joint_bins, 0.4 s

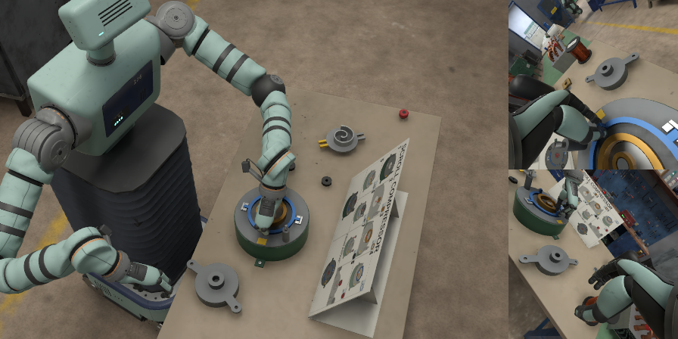R joints 14 65 15 126 102 -98 38, 436 -342 172, 0 0 -100, 90 43 0, 40, tips 13 13 104, 18 66 105, 3 65 105. L joints 73 21 -46 79 93 -93 15, 538 -44 97, -5 15 -99, -30 94 16, 2, tips 13 -27 105, 14 -45 106, 5 -38 52. Torso joints 191. Base. Camera 980 -699 1367, -35 50 -79, 84 54 -4

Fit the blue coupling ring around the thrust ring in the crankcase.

128 128 128 128 128 128 128 127 128 128 128 128 128 128 128 128 128 132 133 133 136 135 126 133 46 127 132 127 127 120 127 128 129 132 128 128 128 128
